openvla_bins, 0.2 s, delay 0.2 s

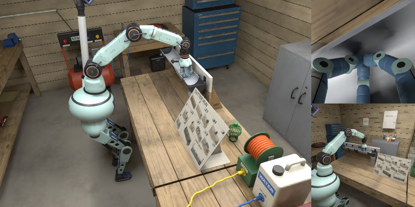R 218 -203 1735, 8 81 58, 70 -46 54, 0, tips 0 -7 144, 7 4 144, -7 4 144. Base. Camera 1068, -6 -81 -58

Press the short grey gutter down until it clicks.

127 117 120 128 128 128 48 128 134 122 121 124 119 135 124 119 128 128 128
